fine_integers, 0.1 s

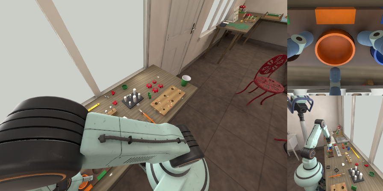R 236 409 37, 1 1 -100, 52 86 1, 69, tips 0 -42 147, 37 22 147, -37 21 147. Base. Camera 24 155 725, 44 -45 -78, -72 -70 0
23571,40947,3744,8388,30233,108,6921,0,-4233,14657,3709,2159,14658,-3681,2139,14666,0,0,0

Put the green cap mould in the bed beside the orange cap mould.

23599,40904,3818,8388,30234,104,6911,0,-4216,14659,3719,2167,14650,-3651,2136,14670,1,0,0
